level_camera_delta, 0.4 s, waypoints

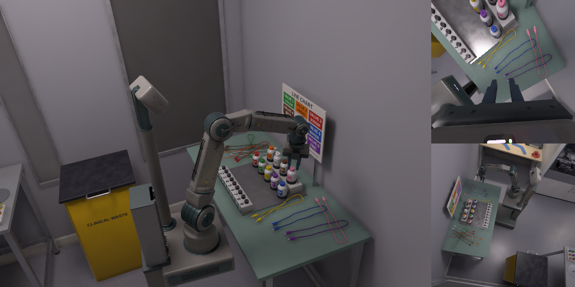R 272 950 1285, -6 99 10, 98 8 -19, 26. Base. Camera 1295, -4 53 85, 100 9 0

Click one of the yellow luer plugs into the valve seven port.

R515500533502497492500
